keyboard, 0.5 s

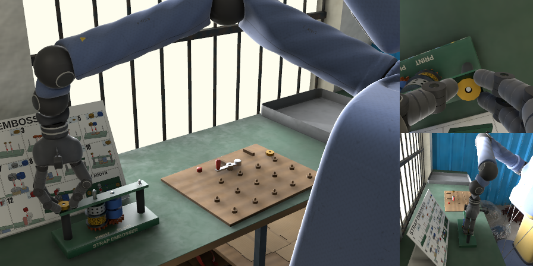R -332 629 1036, 0 100 0, -98 0 -22, 20, tips 0 -21 176, 15 18 178, -15 25 180. Camera 1581, 0 40 92, 100 0 0

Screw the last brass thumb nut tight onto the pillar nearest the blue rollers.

> d40 r54 w34 q12 z14 thumb 0 -7 0 index 0 9 0 middle 0 4 -2
